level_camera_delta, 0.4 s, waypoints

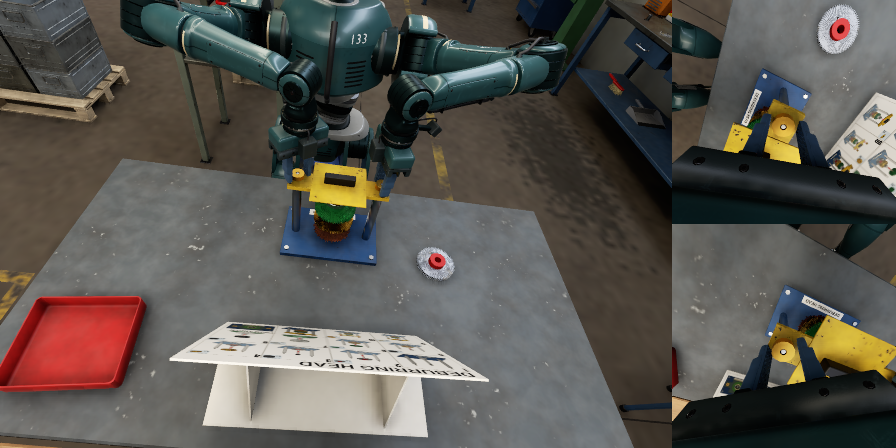R -27 496 533, 0 100 1, 84 -1 54, 36. L 162 495 519, 0 100 0, 17 0 -99, 37. Base. Camera 713, 9 78 62, 99 -12 0

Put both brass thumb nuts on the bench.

R500500500500597501500 L500500499500597500500 B500500500
